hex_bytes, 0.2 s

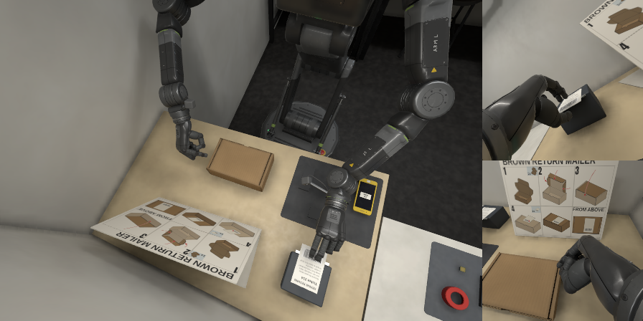R -235 715 333, 54 81 -23, -50 9 -86, 0, tips 21 44 80, 17 48 124, 6 44 74, -10 40 66, -22 38 60. L 114 752 14, -29 64 -71, 24 77 60, 28, tips 15 -25 125, 24 -68 125, 6 -68 126, -10 -40 66, -22 -39 59. Base. Camera 1637, -13 91 38, 99 14 0

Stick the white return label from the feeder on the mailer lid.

800800800800800800FFF800800800800800800800800800800800800800800800800800800800800800D077FE7A47F28008357FC80084F7F2800800800800800800800800800
